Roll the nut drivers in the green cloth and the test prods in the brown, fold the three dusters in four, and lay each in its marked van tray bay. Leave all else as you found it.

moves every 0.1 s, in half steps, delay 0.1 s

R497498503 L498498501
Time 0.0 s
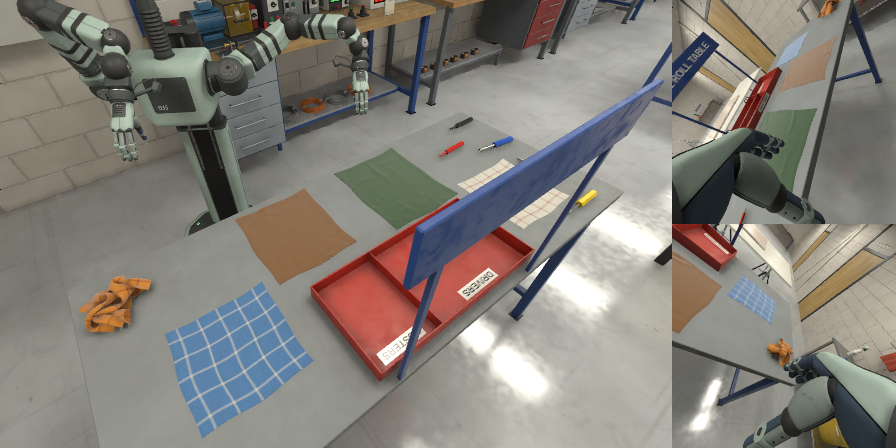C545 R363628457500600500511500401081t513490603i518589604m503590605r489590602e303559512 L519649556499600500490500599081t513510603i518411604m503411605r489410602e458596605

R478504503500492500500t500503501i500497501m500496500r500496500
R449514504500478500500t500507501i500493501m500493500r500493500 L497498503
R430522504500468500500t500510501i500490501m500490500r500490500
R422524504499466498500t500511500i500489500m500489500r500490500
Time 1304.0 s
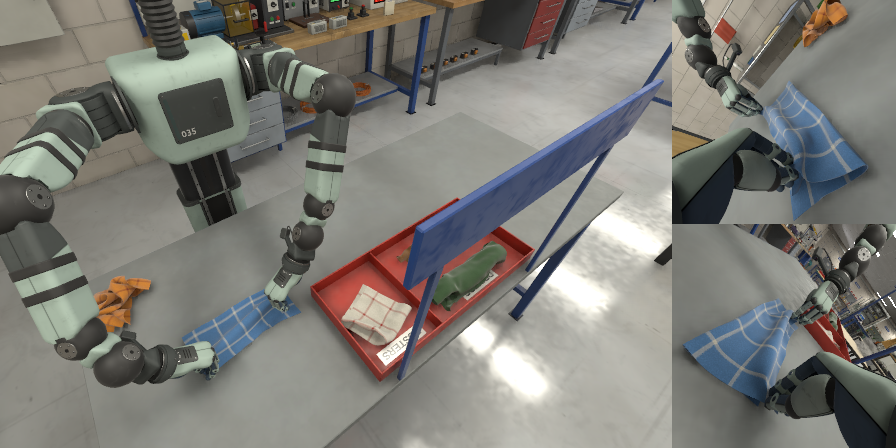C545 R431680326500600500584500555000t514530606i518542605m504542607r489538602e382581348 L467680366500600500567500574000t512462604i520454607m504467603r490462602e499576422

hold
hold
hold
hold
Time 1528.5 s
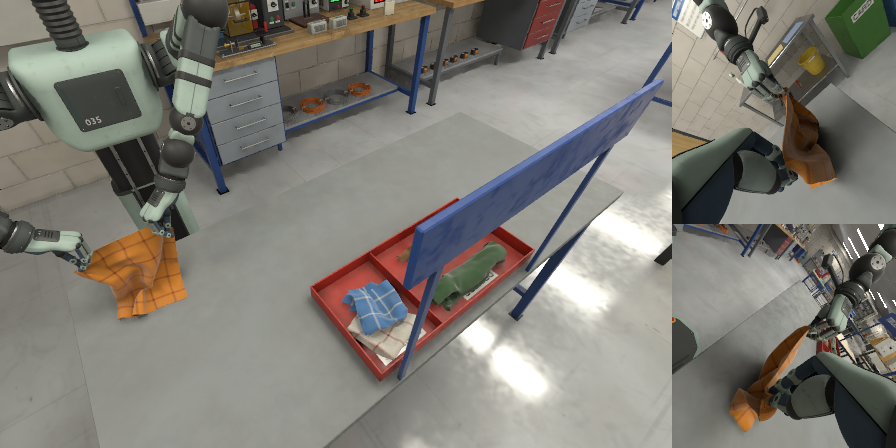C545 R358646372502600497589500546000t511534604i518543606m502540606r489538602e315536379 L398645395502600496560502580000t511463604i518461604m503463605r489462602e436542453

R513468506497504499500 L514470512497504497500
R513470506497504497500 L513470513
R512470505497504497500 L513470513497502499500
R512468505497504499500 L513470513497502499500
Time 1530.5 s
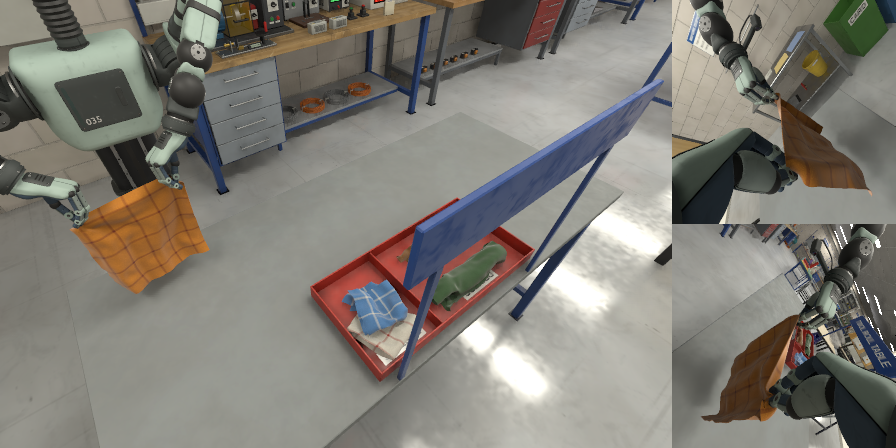C545 R371617376507599488593498537000t511535604i518543606m502540605r489538602e310519401 L410617403507599489563504577000t511463604i518461604m503463605r489462602e435526481

hold
hold
L497498505
R497498503
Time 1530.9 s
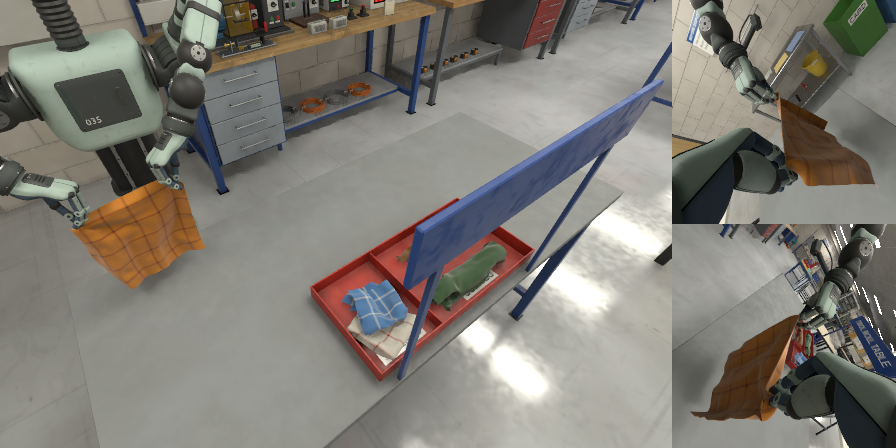C545 R371617376507599488593497537000t511535604i518543606m502540605r489538602e310519400 L410617403507599489563504577000t511463604i518461604m503463605r489462602e435526480

hold
hold
hold
hold
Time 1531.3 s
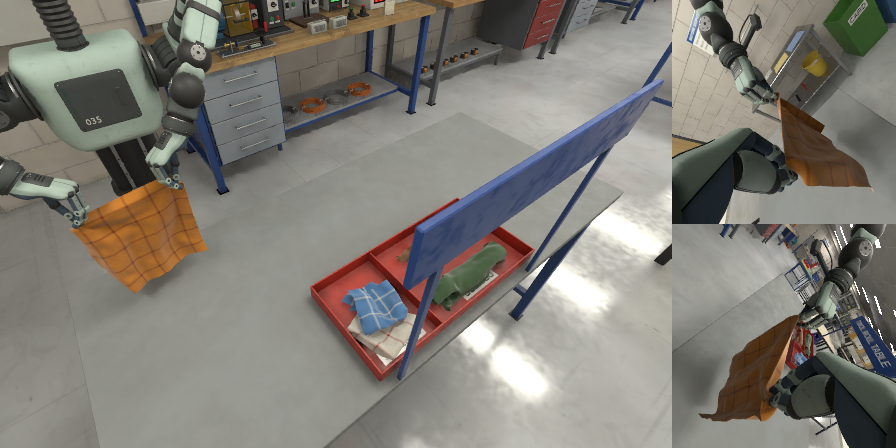C545 R370617376507599488593497537000t511535604i518543606m502540605r489538602e310519401 L410617403507599489563504577000t511463604i518461604m503463605r489462602e435526481

hold
hold
hold
hold
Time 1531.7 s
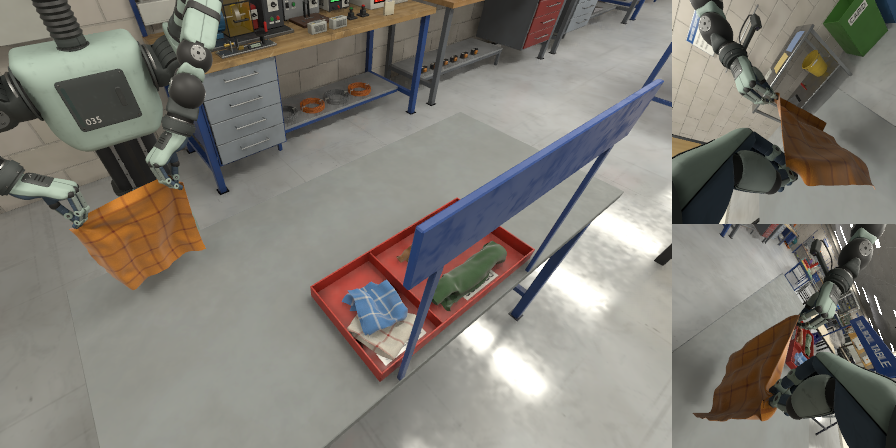C545 R370617376507599488593497537000t511535604i518543606m502540605r489538602e310519401 L410617403507599489563504577000t511463604i518461604m503463605r489462602e435526481

hold
hold
hold
hold
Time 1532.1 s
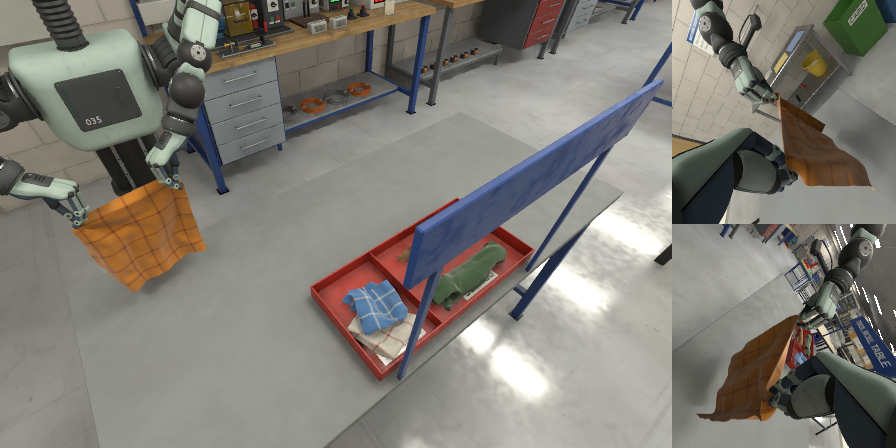C545 R370617376507599488593497537000t511535604i518543606m502540605r489538602e310519401 L410617403507599489563504577000t511463604i518461604m503463605r489462602e435526481

hold
hold
hold
hold
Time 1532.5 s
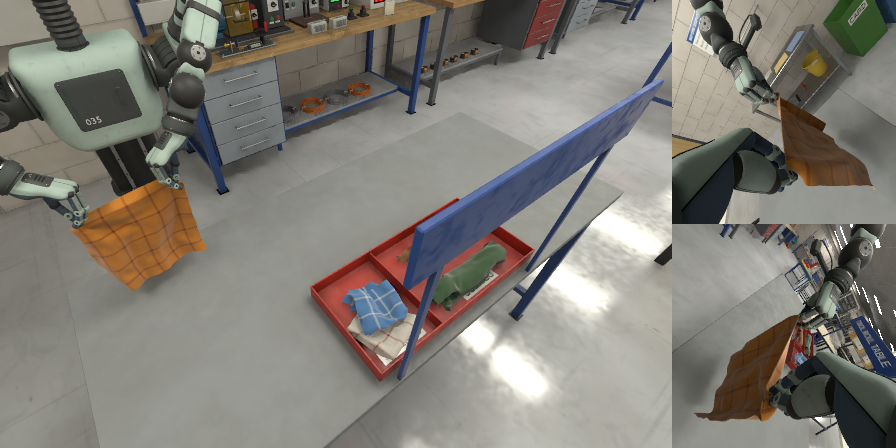C545 R370617376507599488593497537000t511535604i518543606m502540605r489538602e310519401 L410617403507599489563504577000t511463604i518461604m503463605r489462602e435526481

hold
hold
hold
hold
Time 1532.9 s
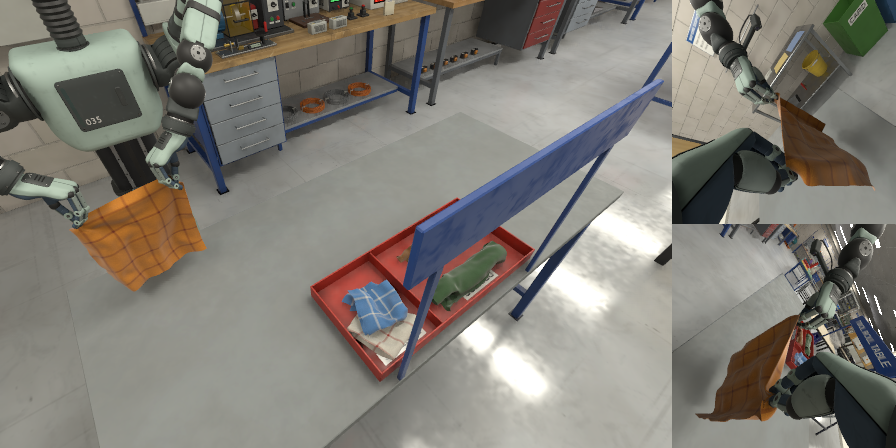C545 R370617376507599488593497537000t511535604i518543606m502540605r489538602e310519401 L410617403507599489563504577000t511463604i518461604m503463605r489462602e435526481

hold
R497506511503500501500 L495504510
R494512521506498504500 L492510520503500503500
R495514525506498504500 L491514524506500504500
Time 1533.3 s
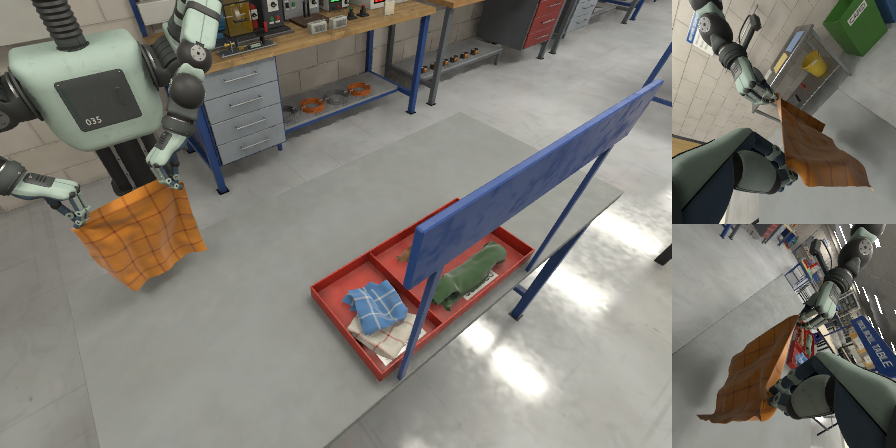C545 R370619378506599491593498538000t511535604i518543606m502540605r489538602e311519400 L409618405506599490563504577000t511463604i518461604m503463605r489462602e436526481

R496512527506498504500 L491516524508500504500
R495512525506498504500 L491514524508500504500
R495514525506498504500 L492514521505500503500
R496522520506500504500 L494520519505500503500
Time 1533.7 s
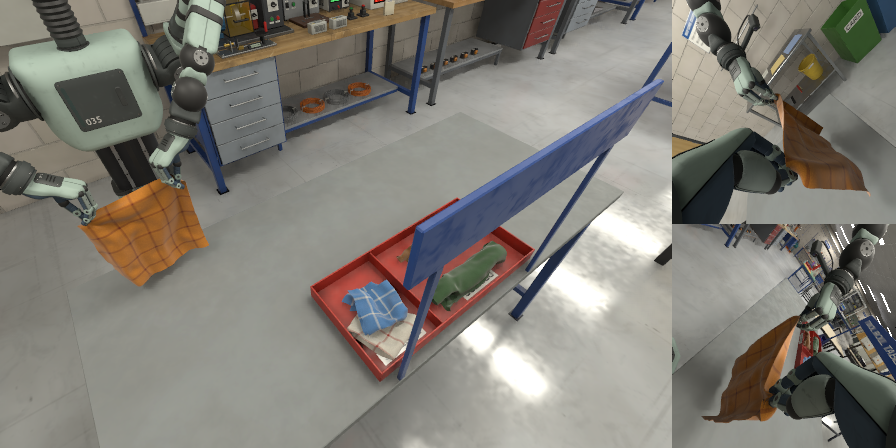C545 R369622383503600495592500539000t511535604i518543606m502540605r489538602e313520400 L408622410504600494563502578000t511463604i518461604m503463605r489462602e437527481

R497528516508500504500 L497528516506500504500
R498530513507500502500 L498530513506500504500
R499528511505500503500 L499530509505500503500
R503524501 L503524501
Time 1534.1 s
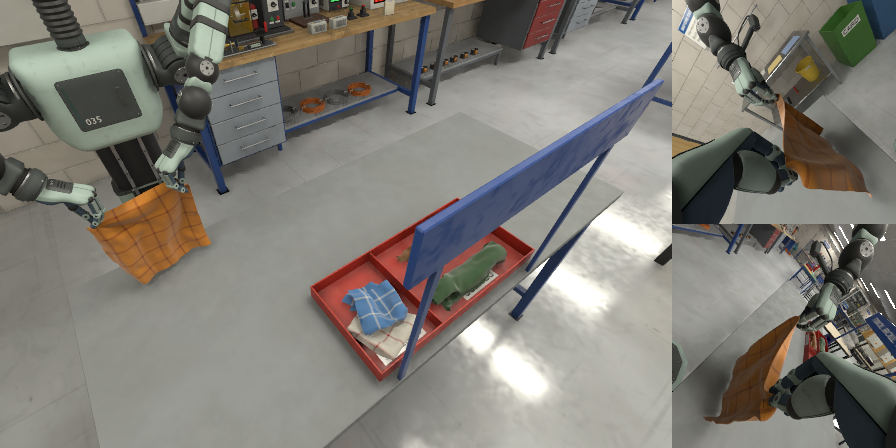C545 R369628386500600500592500539000t511535604i518543606m502540605r489538602e316523396 L407628413501600499563500578000t511463604i518461604m503463605r489462602e439530478

R504518494 L506518494
R507516489 L507516489501500502500
R508516487 L506516487
R508516487 L508516487
